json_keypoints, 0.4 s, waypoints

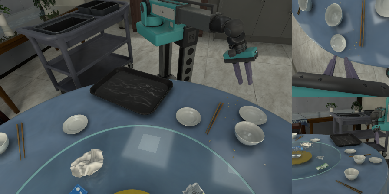R 14 857 156, -23 37 -90, 27 -86 -43, 32. Camera 725 1241 678, -31 -68 -67, -89 45 -5
{"arm": {"points": [42.3, 812.8, 263.7, 7.2, 879.8, 167.0, 21.1, 834.6, 144.7]}}

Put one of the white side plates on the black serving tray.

{"arm": {"points": [104.4, 814.5, 180.8, 38.1, 896.6, 118.0, 57.2, 866.2, 79.9]}}
